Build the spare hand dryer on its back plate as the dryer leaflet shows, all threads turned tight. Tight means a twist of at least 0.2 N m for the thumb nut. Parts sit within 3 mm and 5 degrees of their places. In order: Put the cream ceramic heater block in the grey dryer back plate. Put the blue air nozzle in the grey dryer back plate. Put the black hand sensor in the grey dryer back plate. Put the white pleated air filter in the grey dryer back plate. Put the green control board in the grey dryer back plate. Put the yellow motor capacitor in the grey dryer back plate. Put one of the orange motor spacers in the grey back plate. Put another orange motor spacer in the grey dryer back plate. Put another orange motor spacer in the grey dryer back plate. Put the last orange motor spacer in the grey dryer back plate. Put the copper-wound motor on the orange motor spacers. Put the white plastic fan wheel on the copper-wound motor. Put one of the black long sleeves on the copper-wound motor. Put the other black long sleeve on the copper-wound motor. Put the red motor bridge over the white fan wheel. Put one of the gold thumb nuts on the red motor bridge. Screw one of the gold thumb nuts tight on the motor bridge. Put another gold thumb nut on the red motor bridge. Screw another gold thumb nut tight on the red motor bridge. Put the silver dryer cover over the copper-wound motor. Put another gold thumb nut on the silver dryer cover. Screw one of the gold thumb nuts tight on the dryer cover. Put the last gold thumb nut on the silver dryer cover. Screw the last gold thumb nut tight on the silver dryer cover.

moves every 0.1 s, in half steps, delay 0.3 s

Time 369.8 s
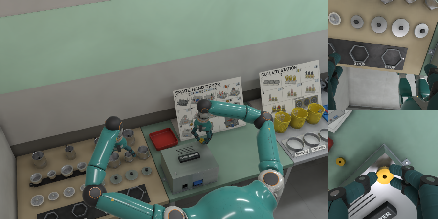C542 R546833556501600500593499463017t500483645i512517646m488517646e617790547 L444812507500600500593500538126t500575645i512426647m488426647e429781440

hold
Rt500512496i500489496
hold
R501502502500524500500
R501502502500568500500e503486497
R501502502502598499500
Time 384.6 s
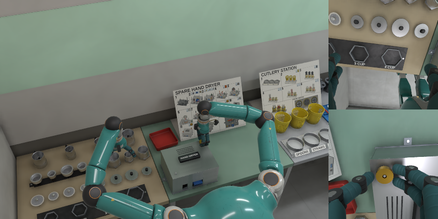C542 R546835556501600500540500408028t500477646i512522646m488522646e619789547 L444812507500600500593500538126t500575645i512426647m488426647e429781440

R498500501501404502500
R500500500501440502500
R500500500500478500500
hold
hold
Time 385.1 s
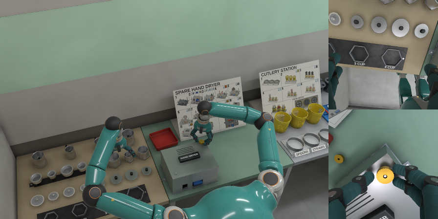C542 R546835556500600500597500475028t500477646i512522646m488522646e618792548 L444812507500600500593500538126t500575645i512426647m488426647e429782440

R500500500500506500500t500505500i500496500m500497500
R500500500500510500500i500495500m500496500
R500500500500510500500t500505500
R500500500500518500500t500505500i500501500m500496500
R500500500500552500500t500502499i500498499m500499500e499490498
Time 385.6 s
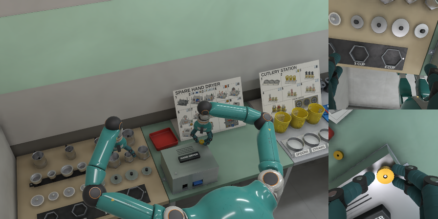C542 R546835556500600500597500477024t500480646i512521646m488521646e618792548 L444812507500600500593500538126t500575645i512426647m488426647e429781440

R501500502500590500500t500506497i500495498m500496498
R502500501500606500500t500508497i500492498m500494498
R502500501500608500500t500509497i500492498e503486497
R502500501500608500500t500510497i500492498
R502500499498610501500t500508497i500493498
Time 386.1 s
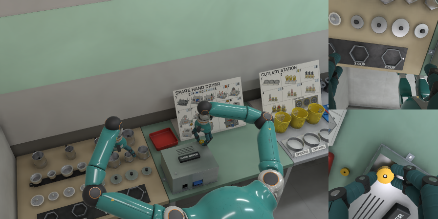C542 R546835556500600500574500432019t500483645i512519646m488519646e618791548 L444812507500600500593500538126t500575645i512426647m488426647e429781440

R502500499498610501500t500509496m500494498e506488498
R502500499500610500500t500511495i500492497
R501500498500608500500i500491497m500494498
R501500498500608500500e505486495
R501500498500608500500
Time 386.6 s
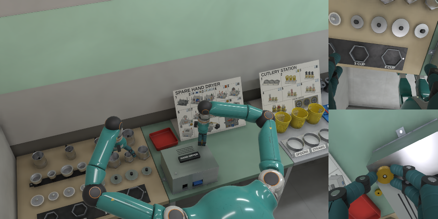C542 R547835556500600500479500402018t500483645i512519646m488518646e619788547 L444812507500600500593500538126t500575645i512426647m488426647e429781439

R501498496498608501500
R499498496499610502500e505486495
R499500496500610500500
R499498496500610500500
R497498497500608500500e500482494
